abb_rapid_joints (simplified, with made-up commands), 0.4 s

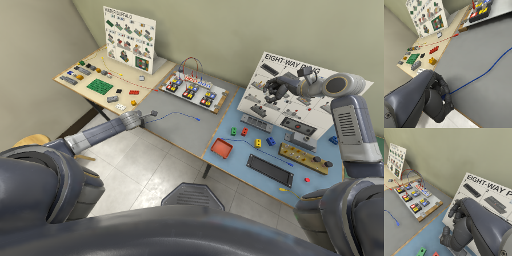R joints 69 59 -66 93 75 -69 21, 535 -267 228, 0 50 -86, 100 0 0, 13, tips 17 27 107, 17 67 108, 6 43 75, -10 40 66, -21 39 60. L joints 72 60 -116 94 17 -58 82, 477 328 -4, 0 0 -100, -88 -47 0, 0, tips 18 -37 106, 20 -53 108, 6 -44 65, -10 -41 58, -21 -40 53. Torso joints 584. Base. Camera 99 6 665, 49 5 -87, 9 -100 0
T_ROB_R: MoveAbsJ [69.1,58.6,-66.1,93.0,75.2,-68.8,20.9], v10, fine, tool0;
T_ROB_R: g_MoveTo 12.9;
T_ROB_R: Set_thumb [17.2,27.3,106.7];
T_ROB_R: Set_index [17.4,66.9,108.3];
T_ROB_R: Set_middle [6.4,43.4,74.5];
T_ROB_R: Set_ring [-9.9,40.0,66.4];
T_ROB_R: Set_little [-20.7,39.2,59.7];
T_ROB_L: MoveAbsJ [71.6,60.2,-116.5,93.6,16.7,-57.7,81.9], v10, fine, tool0;
T_ROB_L: g_MoveTo 0.0;
T_ROB_L: Set_thumb [17.6,-37.3,105.7];
T_ROB_L: Set_index [19.6,-52.6,107.8];
T_ROB_L: Set_middle [6.4,-44.0,65.1];
T_ROB_L: Set_ring [-9.8,-40.5,58.1];
T_ROB_L: Set_little [-21.5,-40.4,52.8];
Set_torso [583.5];
Set_base [0.0,0.0,0.0];

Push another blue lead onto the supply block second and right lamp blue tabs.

T_ROB_R: MoveAbsJ [69.1,58.6,-66.2,93.0,75.1,-68.8,20.8], v10, fine, tool0;
T_ROB_R: Set_thumb [17.9,27.1,106.1];
T_ROB_R: Set_index [17.3,66.5,108.4];
T_ROB_R: Set_middle [6.6,43.5,74.9];
T_ROB_R: Set_ring [-10.0,39.5,65.9];
T_ROB_R: Set_little [-20.4,39.3,59.7];
T_ROB_L: MoveAbsJ [71.0,61.1,-115.0,95.9,17.9,-60.4,81.5], v50, fine, tool0;
T_ROB_L: Set_thumb [18.4,-41.6,103.5];
T_ROB_L: Set_index [20.2,-47.8,105.1];
T_ROB_L: Set_middle [6.4,-45.0,62.4];
T_ROB_L: Set_ring [-9.9,-40.9,57.2];
T_ROB_L: Set_little [-21.5,-41.6,51.4];
Set_base [0.1,0.1,0.0];
